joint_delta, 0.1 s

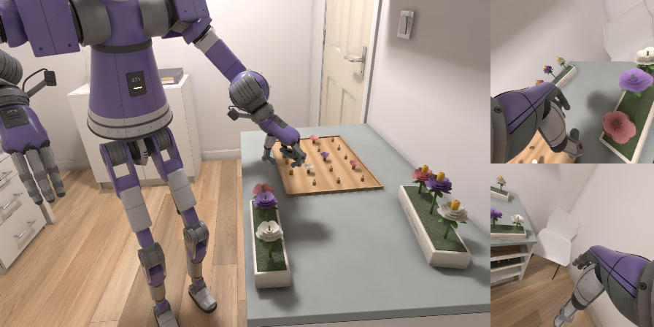R joints 1 96 -1 136 49 -54 63, 379 -302 273, 0 0 -100, 100 0 0, 96, tips 15 -12 123, 21 106 124, 4 106 125, -13 107 122. L joints 36 33 -36 111 6 -91 64, 471 201 143, 1 0 -100, -90 -44 0, 26, tips 16 -18 107, 16 -76 108, 6 -43 74, -10 -40 66. Torso joints 508. Base. Camera 994 -301 542, -72 52 -47, 61 79 -6

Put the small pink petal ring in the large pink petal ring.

R506500495501500499500500 L432577537543521531535499t499501500i500500500m500500500r500500500 B500500500
